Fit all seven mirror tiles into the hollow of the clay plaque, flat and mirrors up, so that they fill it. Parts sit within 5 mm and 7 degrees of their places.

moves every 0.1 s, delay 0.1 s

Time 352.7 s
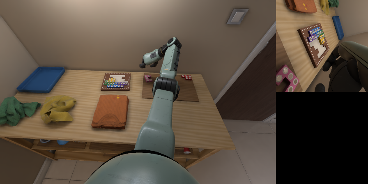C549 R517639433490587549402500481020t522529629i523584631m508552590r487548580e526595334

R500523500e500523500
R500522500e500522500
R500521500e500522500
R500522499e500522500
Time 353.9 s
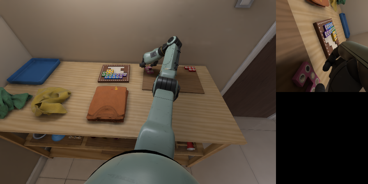C549 R517638433490587549402500481020t522529629i523584631m508552590r487548580e526595334

R499504499
R498507497501500500500
R498512497
R499516498
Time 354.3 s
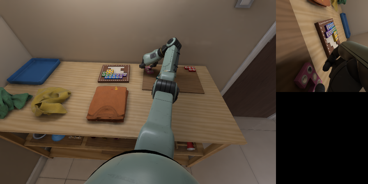C549 R516641432490586550402500481020t522529629i523584631m508552590r487548580e526600333

R499514499
R500509499
R500504500
hold
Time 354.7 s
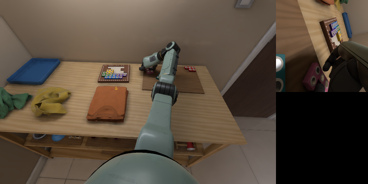C549 R516645432490586549402500481020t522529629i523584631m508552590r487548580e526601332

R500500500
hold
Rt500502500i500498500
Rt500505500i500495500
hold
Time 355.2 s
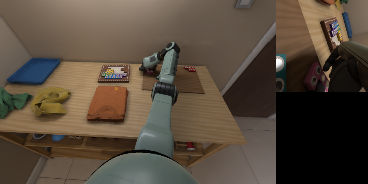C549 R516645432490586550402500481017t522530629i523582631m508552590r487548580e526601332

R500500500499500500500i501495500
Ri501495500
Rt500501500i501495500
R500501500t500502500i500495500
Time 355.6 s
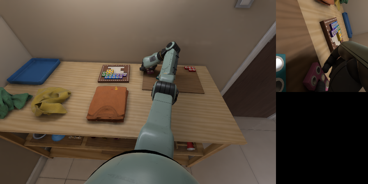C549 R516645432490587549402500481011t522534629i524577631m508552590r487548580e526600333

Rt500499500i500499500
Rt501502499i501497498m500500498r500500499
R501500500t501507497i501493496m500499496r500500496
R501499500t501510496i501491495
R500496500i501491496m500500496r500500496
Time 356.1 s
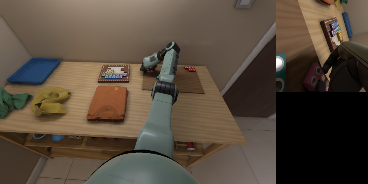C549 R516645432490587549402500481009t522535628i524575630m508552587r487548577e526600333

R499492500t501509497i502489496m500500496r500500497
R498488500501500499500m500500496r500500497
R497486500501500498500m500500496r500500497
R490485500501501497500m500500496r500501497
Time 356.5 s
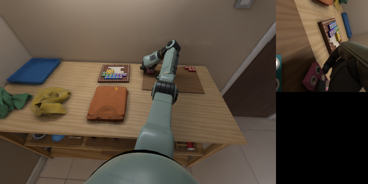C549 R516641432491586549402501481008t523535629i524574631m508551582r487548573e525601333

R482484501502503496500
R470487502502504497500m500501497r500501497
R460490503501505499500
R451494503501505502500
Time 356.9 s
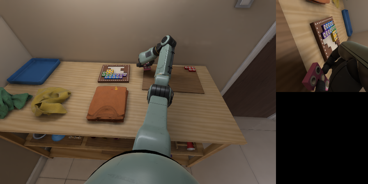C549 R506635433498586552401506486008t523535629i524574631m508552578r487550570e517607332

R445497503501504504500m500501498r500502498
R442500503500504506500
R442502504500505506500
R447506503500505504500
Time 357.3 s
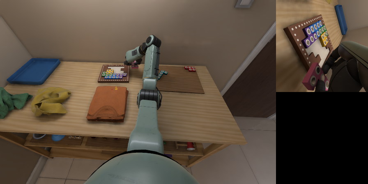C549 R482634435496585552400500493009t523535629i524574631m508553576r487551567e505613331

R454508502499504502500
R465509502499503500500
R476508501499503498500
R487505501499502498500
